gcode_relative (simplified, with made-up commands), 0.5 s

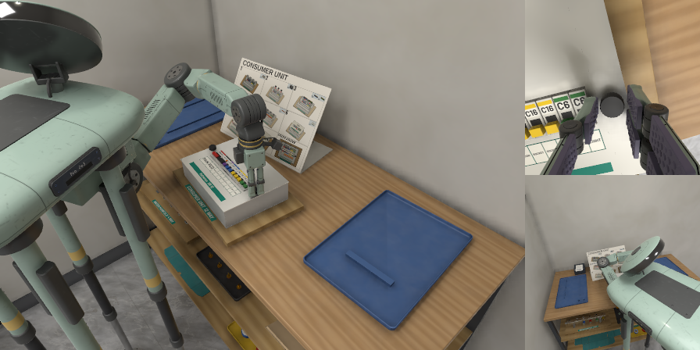R 368 -360 121, 0 0 -100, -77 -64 0, 29. Base. Camera -383 -712 829, 71 31 -63, 37 -93 -4

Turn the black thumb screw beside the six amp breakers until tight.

G91 G1 X-0.3 Y-0.6 Z0.0 A0.2 B-0.1 C-48.7 S16.8
